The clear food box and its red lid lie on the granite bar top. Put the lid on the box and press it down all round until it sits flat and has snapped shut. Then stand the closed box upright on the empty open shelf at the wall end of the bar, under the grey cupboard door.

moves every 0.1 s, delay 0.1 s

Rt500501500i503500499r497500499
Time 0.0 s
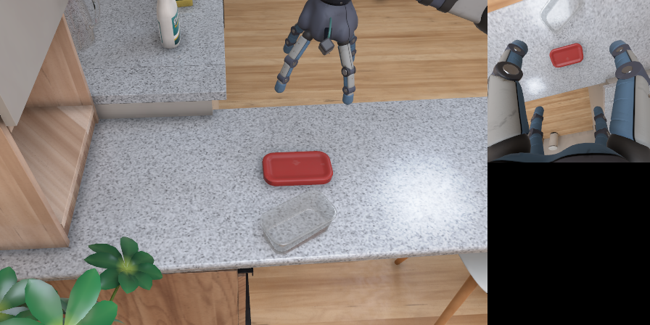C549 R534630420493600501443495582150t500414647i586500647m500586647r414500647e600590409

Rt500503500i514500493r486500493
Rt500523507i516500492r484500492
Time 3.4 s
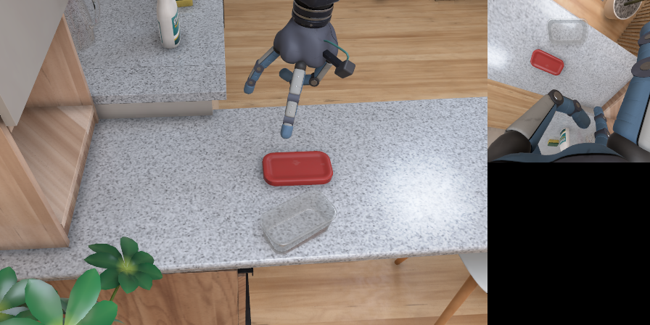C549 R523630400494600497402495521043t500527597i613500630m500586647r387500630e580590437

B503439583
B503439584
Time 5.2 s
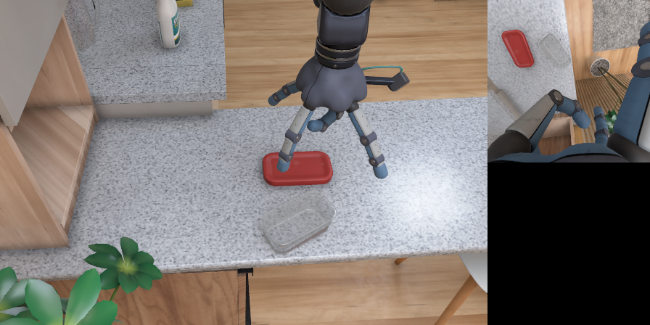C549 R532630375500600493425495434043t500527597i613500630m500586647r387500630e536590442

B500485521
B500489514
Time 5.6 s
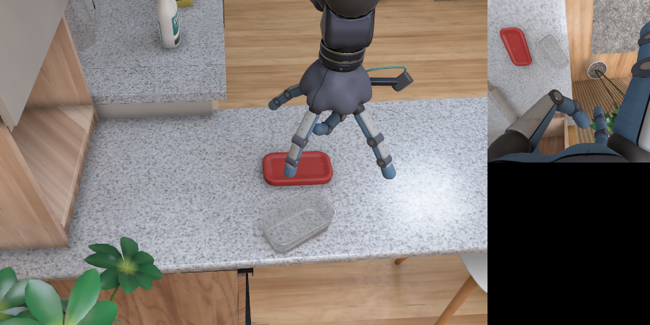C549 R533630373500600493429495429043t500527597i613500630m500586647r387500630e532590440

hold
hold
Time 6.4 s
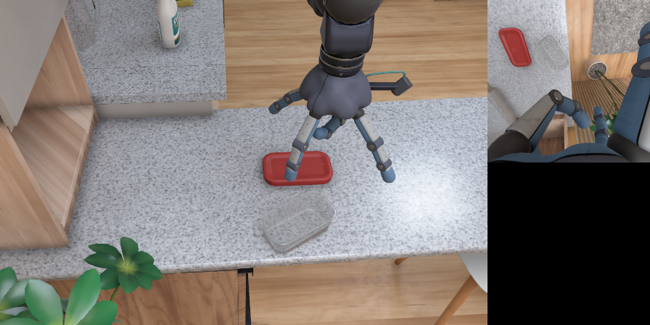C549 R534633373500600493429495429043t500527597i613500630m500586647r387500630e532593440

R500526500e500522501
R500523500e500521501
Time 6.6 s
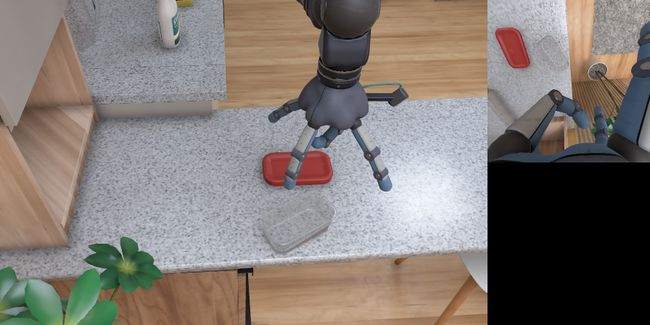C549 R534639373500600493429495429043t500527597i613500630m500586647r387500630e532598441

R500520500e500520500
R500519501e500520500
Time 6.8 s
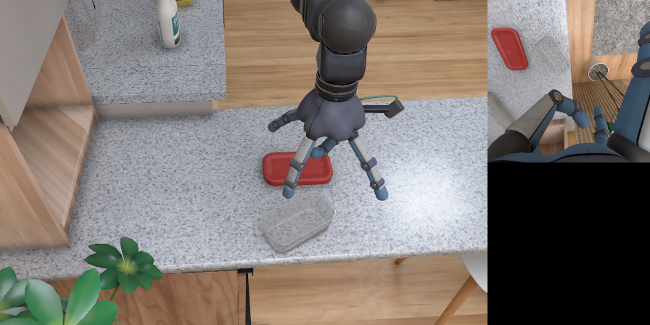C549 R534644373500600493430495429043t500527597i613500630m500586647r387500630e532603441

R500519500e500520500
R500517500e500520499
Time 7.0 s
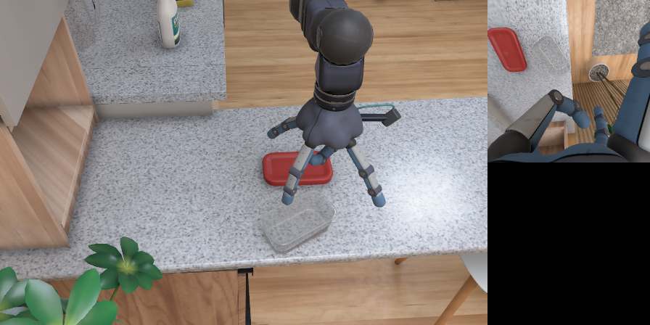C549 R534648373500600493430495429043t500527597i613500630m500586647r387500630e532607441

R500511500e500517498
hold
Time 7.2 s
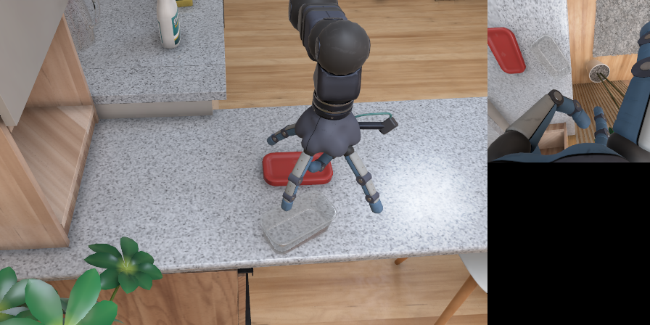C549 R534652373500600493430495429043t500527597i613500630m500586647r387500630e532612441

hold
hold
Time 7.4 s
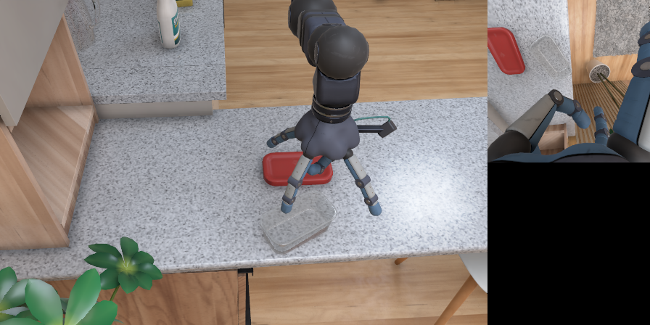C549 R534653373500600493430495429043t500527597i613500630m500586647r387500630e532614440

hold
R500501500
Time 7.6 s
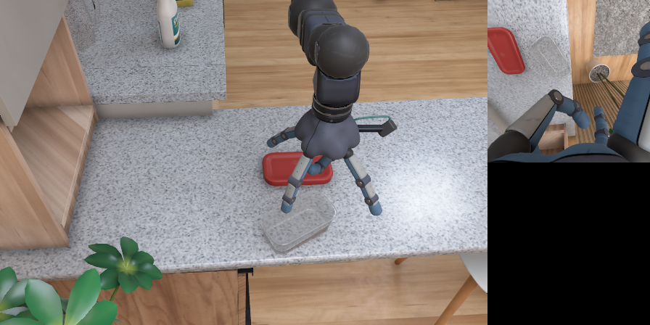C549 R534653373500600493430495429043t500527597i613500630m500586647r387500630e532614440

R502505502499498500500
R509516509497493498500
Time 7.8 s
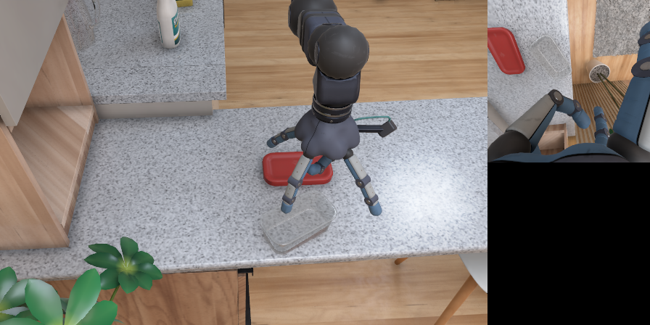C549 R534653373500600493430495429043t500527597i613500630m500586647r387500630e532614440

R515528518494486497500
R517539530490480498500
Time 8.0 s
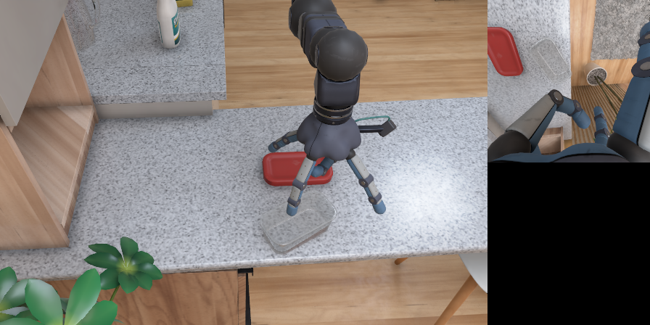C549 R536658376503599490435494424043t500527597i613500630m500586647r387500630e533616443

R514545539488477500500
R505544548487477503500
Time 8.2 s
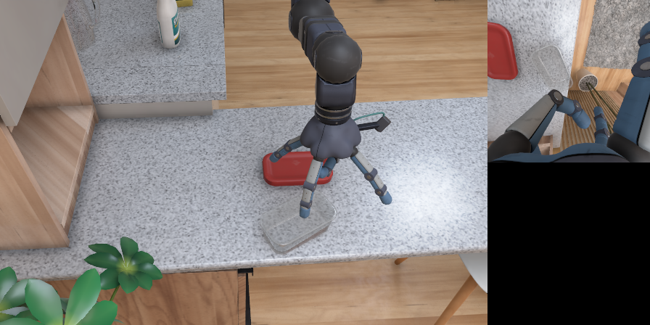C549 R540667383506598483448488415043t500527597i613500630m500586647r387500630e534624454

R495538551487477506500
R485533555489479510500
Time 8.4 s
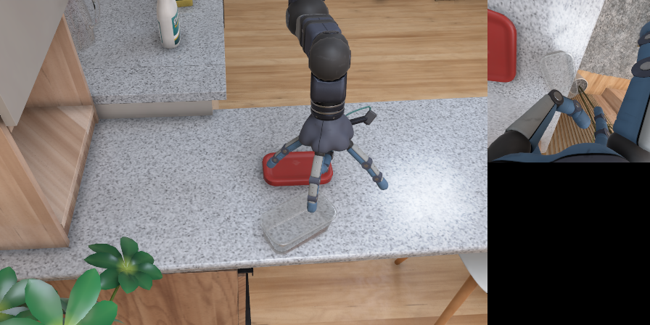C549 R540676393507596474464478409043t500527597i613500630m500586647r387500630e534631469

R479527554490481513500
R476523555491483513500
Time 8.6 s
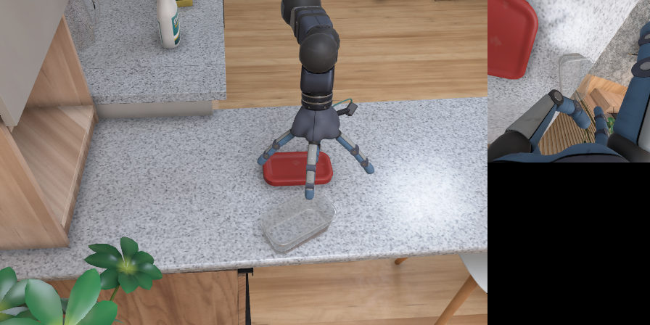C549 R536683405503594467481468407043t500527597i613500630m500586647r387500630e533636487

R479521552493485512500
R490521544495489507500
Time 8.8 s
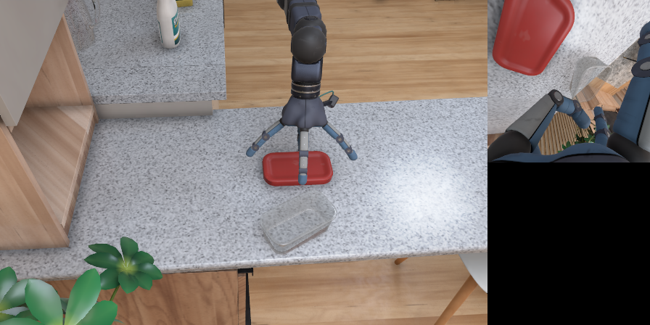C549 R531687417499592461496461408043t500527597i613500630m500586647r387500630e531636504

R502519534497493502500
R510515524499496498500
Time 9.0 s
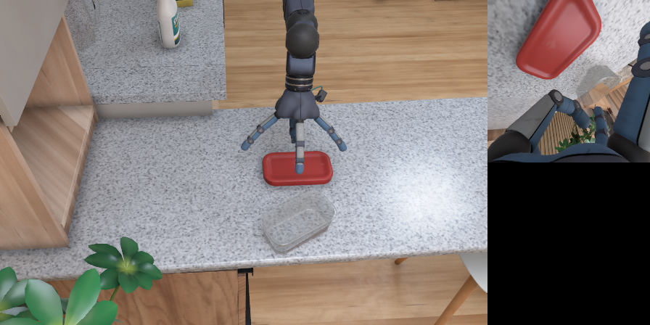C549 R529692426498591458505459409043t500527597i613500630m500586647r387500630e531634517

R511511514500498496500
hold
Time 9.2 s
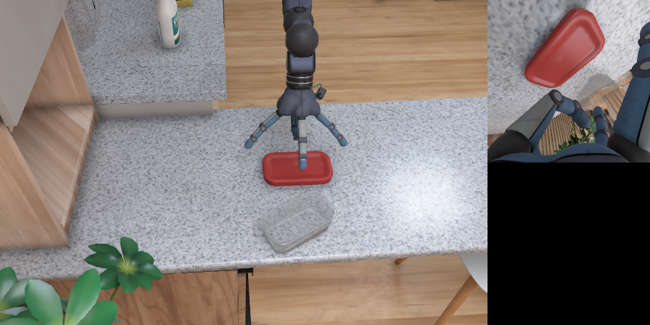C549 R532695430501591458507458410043t500527597i613500630m500586647r387500630e532633523

R502502502
hold
